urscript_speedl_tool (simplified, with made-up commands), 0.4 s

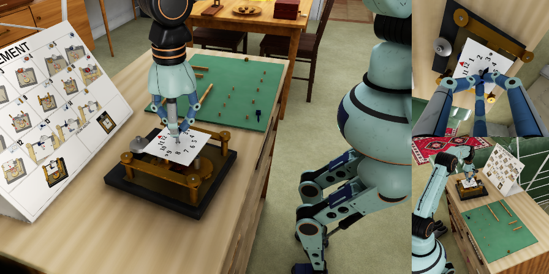R -65 367 510, 1 100 -2, 88 -2 -48, 8, tips 0 -8 144, 12 8 146, -12 6 145. Base. Camera 500, -1 61 79, 100 1 0

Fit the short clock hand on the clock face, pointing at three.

speedl(in_tool([0.000, -0.001, 0.045, 0.00, 0.00, 0.00]), a=5)
rq_move(235)
set_thumb([0.000, -0.003, 0.003])
set_index([0.001, -0.001, 0.003])
set_middle([0.003, 0.001, -0.002])
set_base([0.000, 0.000, 0.000])
